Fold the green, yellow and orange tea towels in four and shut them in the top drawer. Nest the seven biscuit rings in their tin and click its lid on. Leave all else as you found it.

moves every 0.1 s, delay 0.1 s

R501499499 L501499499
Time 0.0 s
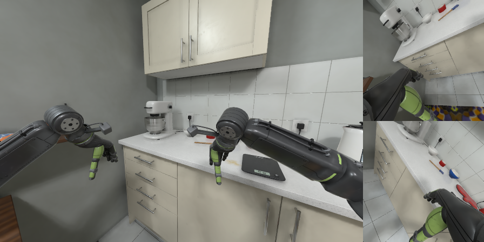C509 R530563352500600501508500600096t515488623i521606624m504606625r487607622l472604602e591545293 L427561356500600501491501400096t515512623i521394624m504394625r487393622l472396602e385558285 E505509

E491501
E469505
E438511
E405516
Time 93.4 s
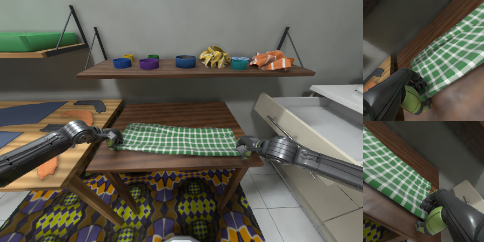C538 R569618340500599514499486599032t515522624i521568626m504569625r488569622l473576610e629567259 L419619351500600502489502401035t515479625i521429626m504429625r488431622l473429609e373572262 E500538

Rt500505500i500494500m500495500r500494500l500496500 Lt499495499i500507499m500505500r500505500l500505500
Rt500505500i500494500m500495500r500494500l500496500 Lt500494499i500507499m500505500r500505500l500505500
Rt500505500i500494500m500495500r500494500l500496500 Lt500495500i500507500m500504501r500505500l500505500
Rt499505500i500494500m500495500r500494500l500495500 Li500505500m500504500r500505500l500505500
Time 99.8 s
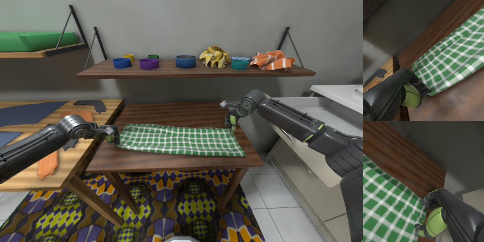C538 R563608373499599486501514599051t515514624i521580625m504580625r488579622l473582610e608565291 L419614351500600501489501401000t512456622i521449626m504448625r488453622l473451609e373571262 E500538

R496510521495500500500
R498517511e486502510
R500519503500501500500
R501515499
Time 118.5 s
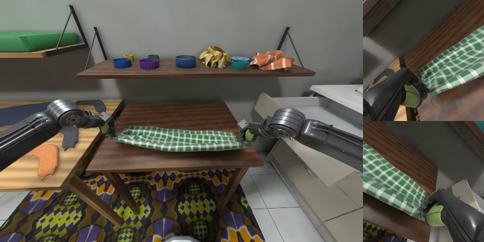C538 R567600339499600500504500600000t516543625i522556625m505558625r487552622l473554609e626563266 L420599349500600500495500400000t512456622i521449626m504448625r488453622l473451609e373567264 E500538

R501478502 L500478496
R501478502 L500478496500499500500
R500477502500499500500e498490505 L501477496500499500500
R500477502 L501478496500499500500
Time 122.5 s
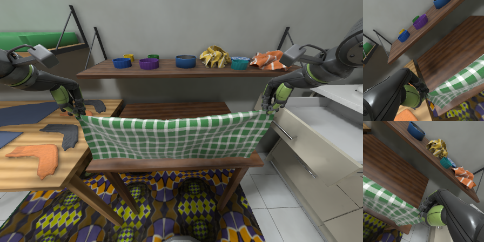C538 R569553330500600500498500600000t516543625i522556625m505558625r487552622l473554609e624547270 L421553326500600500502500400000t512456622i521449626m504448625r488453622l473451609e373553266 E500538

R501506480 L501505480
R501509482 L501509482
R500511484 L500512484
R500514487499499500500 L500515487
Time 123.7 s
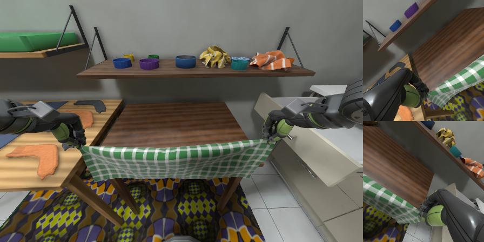C538 R569572316500600500497500600000t516543625i522556625m505558625r487552622l473554609e631554255 L421572312500600500502500400000t512456622i521449626m504448625r488453622l473451609e366556245 E500538

R500518508 L500518508500499500500
R500516512499500500500 L500516511
R500513515 L500514515499500500500
R500510517e496501509 L499510518
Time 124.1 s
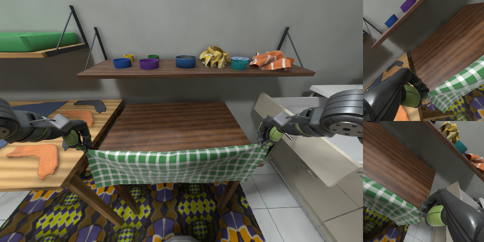C538 R569580319500600499497501600000t516543625i522556625m505558625r487552622l473554609e631556255 L421580315500600500503500400000t512456622i521449626m504448625r488453622l473451609e366556244 E500538

R500507519499500500500e495500512 L499507519499500500500
R499504520e495501515 L500504520
R500503520e494502516 L500502520499500500500
R500502520499500500500e495501516 L499501520
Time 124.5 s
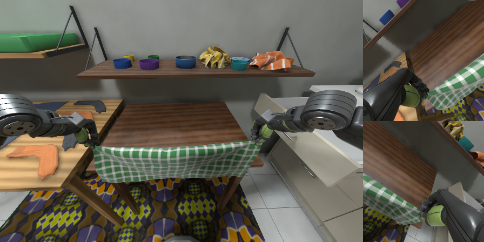C538 R569584327500600497497503600000t516543625i522556625m505558625r487552622l473554609e629557260 L421584323500600498503498400000t512456622i521449626m504448625r488453622l473451609e368559250 E500538

R500501520 L499501520499500500500e504502516
R499501520499500500500 L500502520
R500503520 L500502520499500500500
R500503520499500500500 L499503520
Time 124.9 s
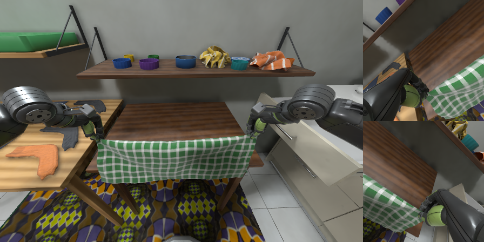C538 R569585336500600495497505600000t516543625i522556625m505558625r487552622l473554609e627557266 L421585332500600496503496400000t512456622i521449626m504448625r488453622l473451609e370560258 E500538

R500503519499500500500 L499504519499499500500
R499504519498500499500 L499504519499499500500
R500505519 L499504519498500500500
R500506519498500500500 L500505519498500500500
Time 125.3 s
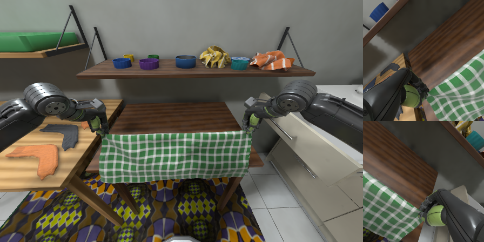C538 R568587344500600493497507600000t516543625i522556625m505558625r487552622l473554609e623558273 L420587341501600494503494400000t512456622i521449626m504448625r488453622l473451609e373562265 E500538

R500506518 L500506519499500500500
R500506518498500500500 L500506518499500500500
R500506518498501500500 L499506518498500500500
R500507518498500500500 L499507518498500500500
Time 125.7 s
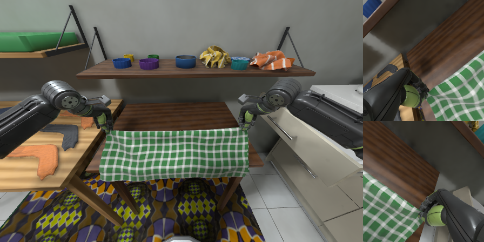C538 R568590353500599489497511599000t516543625i522556625m505558625r487552622l473554609e619559278 L420590349501600490503490400000t512456622i521449626m504447625r488453622l473451609e376564271 E500538

R500507518498500500500 L499507518498500500500
R499508518498500500500 L500507518498500500500
R499508518498500500500e488499514 L500507518498500500500
R500509517498500499500 L499509518498500500500
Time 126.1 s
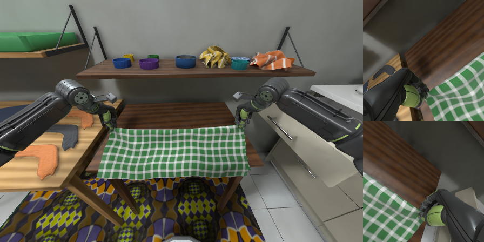C538 R568593361500599486497514599000t516543625i522556625m505558625r487552622l473554609e614561284 L420593357501599486503486401000t512456622i521449626m504447625r488453622l473451609e381566278 E500538

R500508517498500499500 L499509517498500500500
R500510516498500500500 L500510516498500500500
R500510516498500500500 L500510516498500500500
R500511516497500500500 L500511516497499500500
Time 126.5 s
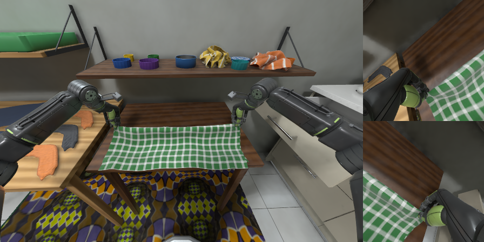C538 R568598368501598482497518598000t516543625i522556625m505557625r487552622l473554609e609561290 L420597365501598483502483402000t512456622i521449626m504447625r488453622l473451609e385567283 E500538

R500511516497500500500 L500511516497499501500
R500512515498500500500 L499511516498500501500
R500512515498500500500 L499511515498500500500
R500512515497500500500 L499512514498500500500e514498513
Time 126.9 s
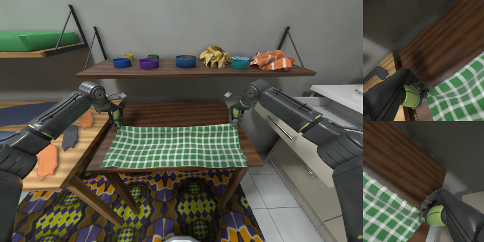C538 R568603375501597477497523597000t516543625i522556625m505557625r487552622l473554609e603562295 L419603372501598478503478403000t512456622i521448626m504447625r488453622l473451609e392568289 E500538

R499512514497500500500 L500513515497500500500
R500513514498500499500 L500512515497500500500
R500513514498500499500 L500513514498500500500
R500511513498500500500 L500511513498500500500
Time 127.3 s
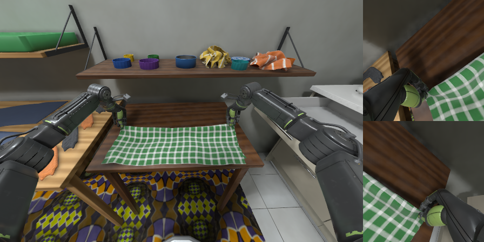C538 R567608381501596473497527596000t516543625i522556625m505557625r487552622l473554609e595564300 L419608378501596474503474404000t512456622i521448626m504447625r488453622l473451609e399568295 E500538

R500509511498500500500 L500510512498500500500
R500508509 L500507509
R500505507499500500500 L500505506499500501500
R500502503 L500502503
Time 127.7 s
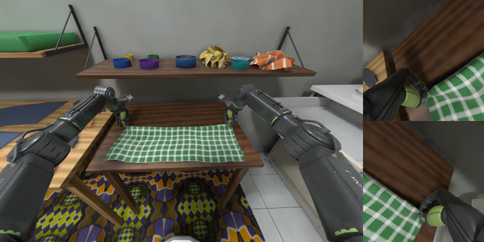C538 R567614387501595470497530595000t516543625i522556625m505557625r487552622l473554609e585564304 L419614384502595470502470405000t512456622i521448626m504447625r488453622l473451609e406568300 E500538

hold
hold
hold
hold
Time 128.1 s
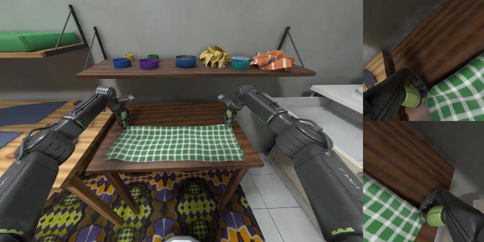C538 R567615388501595469497531595000t516543625i522556625m505557625r487552622l473554609e583564306 L419615385501595469502469405000t512456622i521448626m504447625r488453622l473451609e408567301 E500538

hold
R500500499t503527486i499488495m500493497r500502500l499502500 L500501499t506478490i498516493m500507497r500498500l499498500
R500501499t501507495i499501498m499504499r500511501l499508501 L500502499t504497498i500497500m500494500r499489501l497489501
R500501498t499482500i499515500m499515500r500523501l499519501 Lt502520502i499483500m500486500r499478502l498478501
Rt499474501i499518501r501518500l500521500 L500500498t501528502i498475500m501482500r499471501l501475500
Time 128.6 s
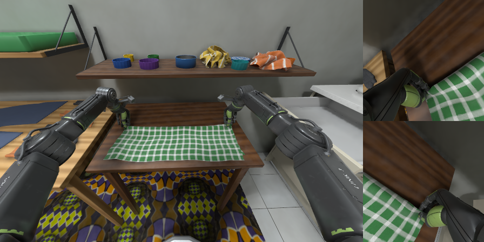C538 R567616389501595469497531595001t515543623i521558624m504560624r487559623l472559610e583564306 L419615385501595469503469405000t513456622i524446626m504443625r487446623l471444610e408568301 E500538

Rt499473501i500518501m500515501r501509499l501511499 Lt501528502i498479499m500486500r501482498l502482499
Rt500487500i500509501m500508501r500506499l501508499 Lt500513500i499489499m500489500r501492498
R500499499i500503500 L501498499l500496499
Rm500501500 Lr500499500
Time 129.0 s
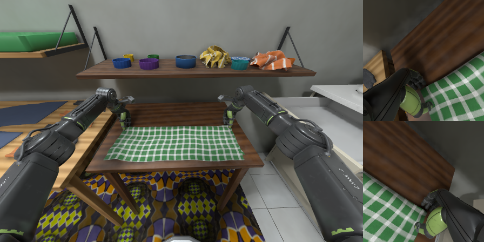C538 R567616388501595469497531595045t515517624i521577626m504577625r488575622l472577610e583564305 L419616385501595469503469405045t515484624i521423625m504425625r487423622l472422610e408568301 E500538

Lt500499500l500499500
hold
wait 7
R500497498502501500500 L500497499502500500500
R500494498505501500500 L500494499504500500500
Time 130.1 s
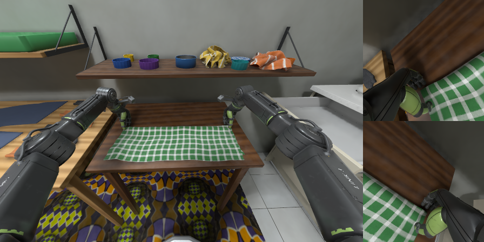C538 R567616389501595469497531595045t515517624i521577625m504577625r487577622l473579610e583564306 L419616385501595470503470405045t515483624i521423625m504423626r487423622l472420609e408568301 E500538

R501492498507500500500 L500492498507500500500
R500490498509500500500 L500490497509500500500
R499488497510500500500 L500488497510500500500
R499487495511500500500 L501486495510500500500
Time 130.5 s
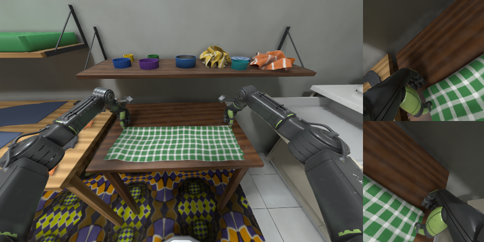C538 R567612389501598480498520598045t515517624i521577625m504577625r487577622l473579610e590565302 L419612385501598480503480402045t515483624i521423625m504423626r487423622l472420609e402569297 E500538

R499484489510500501500e526497484 L502483489510500500500
R498480482509500501500 L503480481509500500500
R498478476508500500500 L504478476508500500500
R497478474506500500500 L504479474506500500500
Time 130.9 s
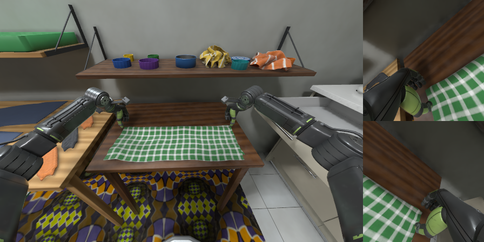C538 R567606385501600493498507600045t515517624i521577625m504577625r487577622l473579610e602564295 L420606381500600493503493400045t515483624i521423625m504423626r487423622l472420609e392570289 E500538

R497479474505500501500 L504480474505500500500
R497480475505500501500 L504480474505500500500e482492481
R498482476505500500500 L504481476505500500500
R497482478504500500500 L503482478504500500500
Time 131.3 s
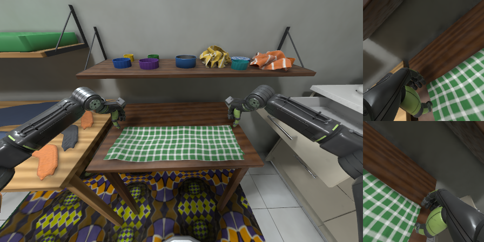C538 R566597373500600504498496600045t515517624i521577625m504577625r487577622l473579610e611563287 L421597370500600504503504400045t515483624i521423625m504423626r487423622l472420609e383568281 E500538

R498485483503500500500 L502486482503500499500
R499490487502500500500 L502490487502500500500
R499495493 L501495493501500500500
hold
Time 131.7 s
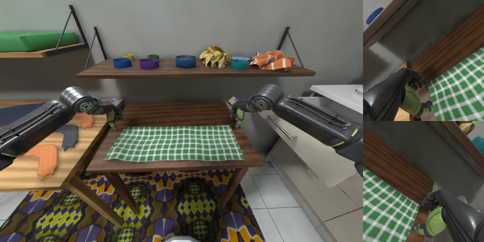C538 R565591367500600509498491600045t515517624i521577625m504577625r487577622l473579610e616562283 L422592364500600509503509400045t515483624i521423625m504423626r487423622l472420609e379567275 E500538

hold
hold
R498499499500497501500t500494500i500506500m500506500r500506500l500506500 L509498498t500506500i500495500m500494500r500494500l500494500
R495499499500494501500t500493500i500507500m500507500r500508500l501505500 L520498496500499499500t500508500i500493500m500492500r500492500l501495500
